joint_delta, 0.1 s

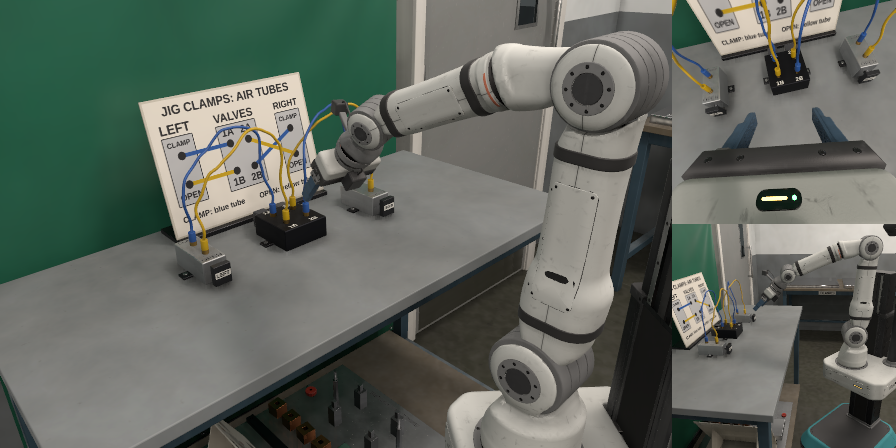R joints 49 -10 123 -16 25 23, 355 -375 180, 36 -58 -73, -86 -52 -1, 80. Torso joints 344. Base. Camera 348 659 598, -1 -90 -43, -100 2 -3

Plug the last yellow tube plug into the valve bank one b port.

R498468512510523490500 B500500500
